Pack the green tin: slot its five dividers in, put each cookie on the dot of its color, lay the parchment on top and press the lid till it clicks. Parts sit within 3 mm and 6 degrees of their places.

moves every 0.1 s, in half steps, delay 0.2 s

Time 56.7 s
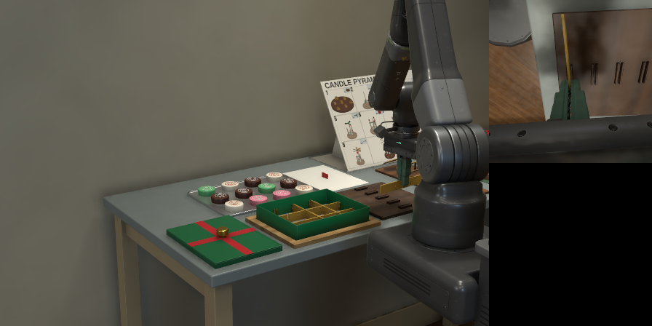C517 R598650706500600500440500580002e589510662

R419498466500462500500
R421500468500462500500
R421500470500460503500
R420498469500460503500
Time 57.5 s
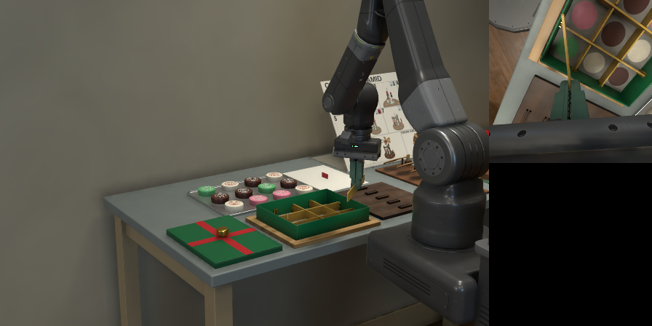C517 R564650693500600500406500533002e570509651

R421498468499460502500
R423500469500462500500
R423500469500462500500
R423502469499462502500
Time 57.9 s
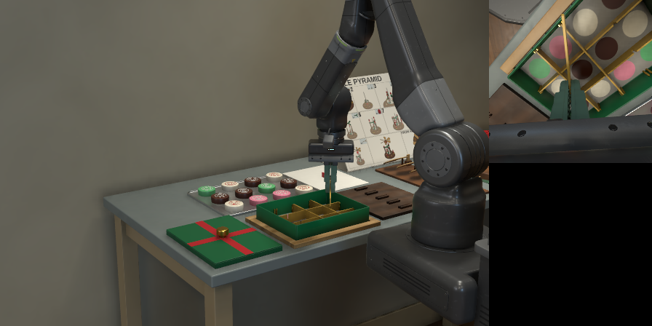C517 R546650687501600500400501504002e561510646

R427504473499464502500
R447510480499474502500
R467516487499484502500
R488526493502492501500
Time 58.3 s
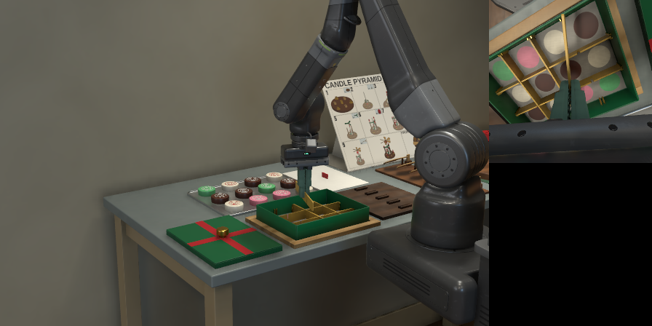C517 R530651681501600500403501477002e553512642

R498532496502494501500
R503526500500484500500
R502516501500472500500
R503508500500466500500
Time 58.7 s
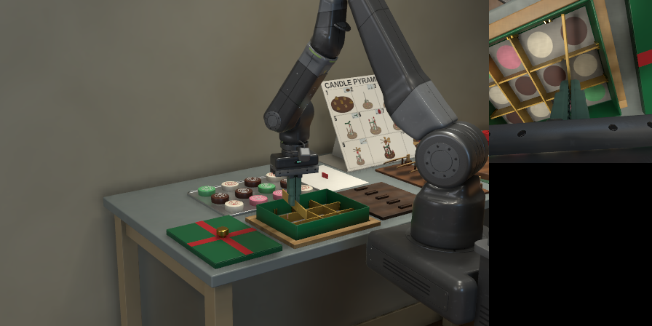C517 R527657679500600500405500470002e548516644

R504506498500466500500
R503502500500478500500
hold
hold
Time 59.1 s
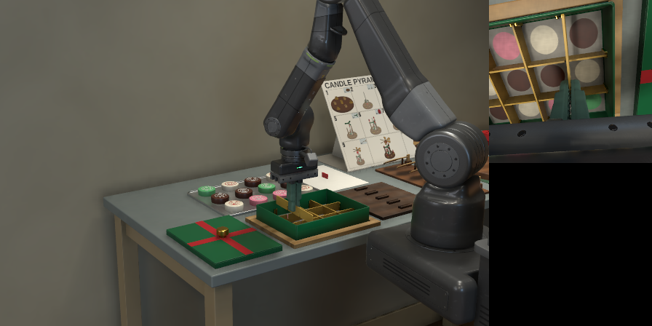C517 R527659679501600500415501448002e547517645

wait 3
R503498500
hold
hold
R503502500
R503504500
R503508500
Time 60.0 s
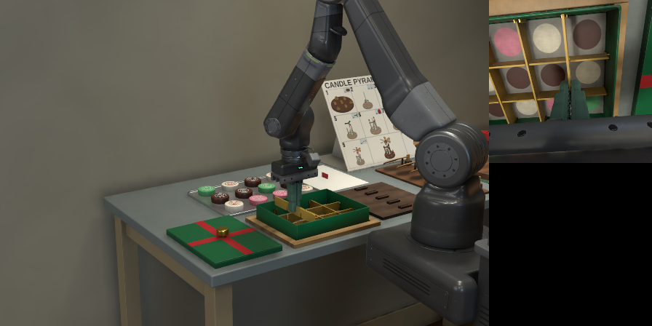C517 R527659680501600500415501447002e547517645

R503512500
R501514498
R501514498
hold
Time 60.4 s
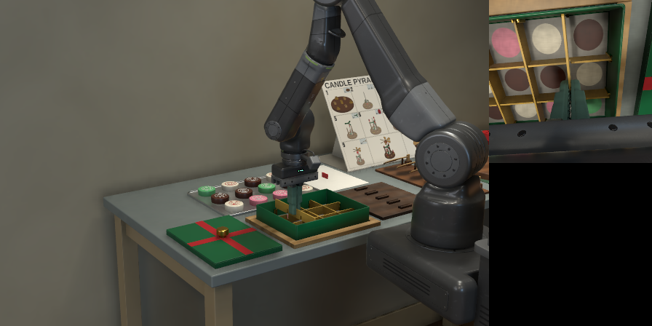C517 R527662680501600500415501447002e545518646

R503502500
hold
hold
R503506500
R501514498
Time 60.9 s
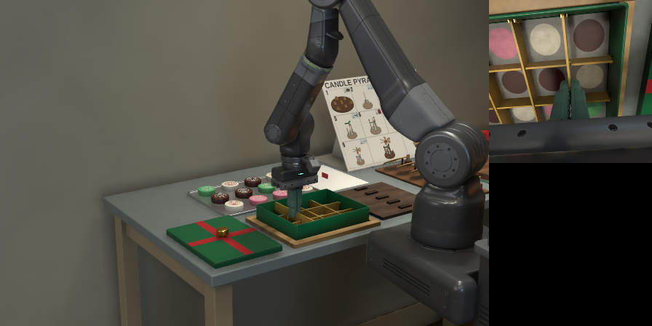C517 R527663680501600500415500447002e545519647

R500518500
R501516498
R503510500
R503506500
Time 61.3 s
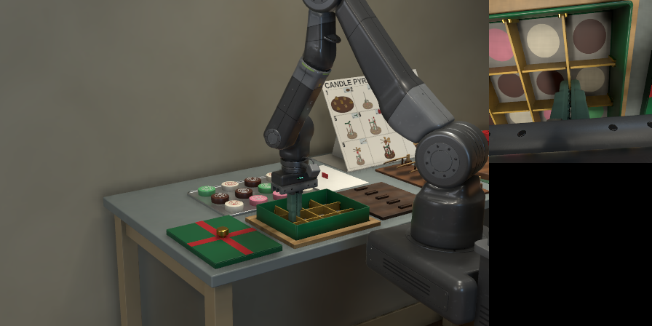C517 R527666680501600500415501447002e542522648

hold
hold
R501500498500498500518
hold
hold
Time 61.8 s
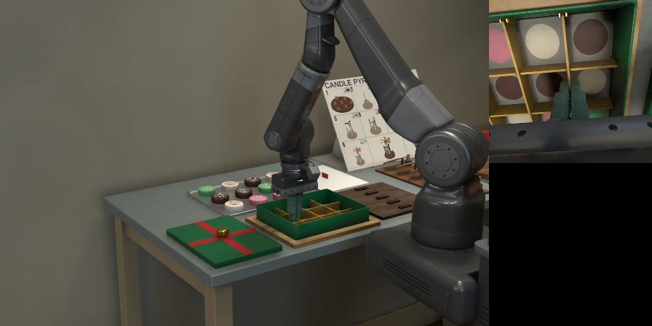C517 R527667680501600500415501447002e542522649

hold
hold
hold
R503482500
R503462500
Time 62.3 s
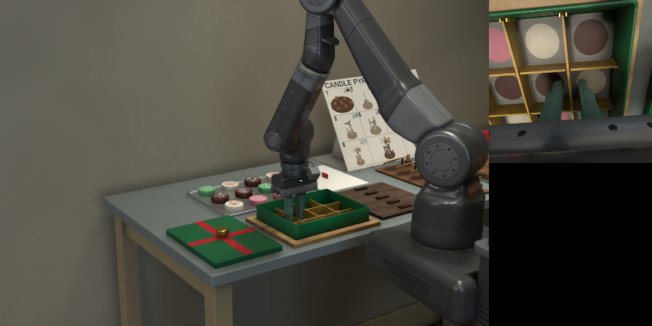C517 R527667680501600500416501446020e542522649

R503448500
R502442501500502503540
R501450518499506502540
R503464541500512500540
